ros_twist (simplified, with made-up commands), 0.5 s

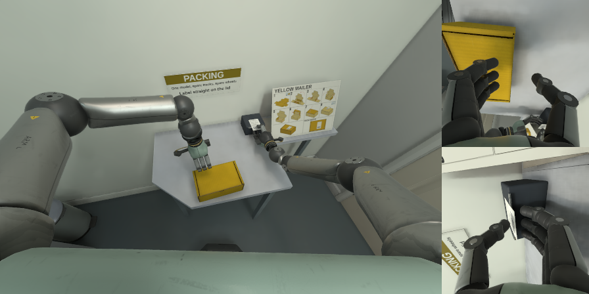R 785 -206 875, 94 22 -26, -25 -5 -97, 18, tips 0 -18 145, 23 17 146, 0 17 147, -23 17 147. L 525 94 934, 3 -10 -99, 95 31 0, 55, tips 0 37 145, 23 -36 147, 0 -36 147, -23 -36 147. Base. Head 1 53. Camera 131 1 1564, 60 1 -80, 2 -100 0

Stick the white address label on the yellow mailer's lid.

right_twist: {linear: {x: 0.001, y: 0.001, z: 0.001}, angular: {x: 0.00, y: 0.00, z: 0.00}}
right_gripper: {position: 0.000}
right_thumb: {thumb_x: 0.000, thumb_y: 0.038, thumb_z: -0.010}
right_index: {index_x: 0.000, index_y: 0.000, index_z: 0.000}
right_middle: {middle_x: 0.000, middle_y: -0.028, middle_z: -0.010}
right_ring: {ring_x: 0.000, ring_y: 0.000, ring_z: 0.000}
left_twist: {linear: {x: 0.000, y: -0.001, z: 0.000}, angular: {x: 0.00, y: 0.00, z: 0.00}}
left_gripper: {position: 0.056}
left_thumb: {thumb_x: 0.000, thumb_y: 0.000, thumb_z: 0.000}
left_index: {index_x: 0.000, index_y: 0.000, index_z: 0.000}
left_middle: {middle_x: 0.000, middle_y: 0.000, middle_z: 0.000}
left_ring: {ring_x: 0.000, ring_y: 0.000, ring_z: 0.000}
cmd_vel: {linear: {x: 0.000, y: 0.000}, angular: {z: 0.000}}
head: {pan: 0.00, tilt: 0.00}
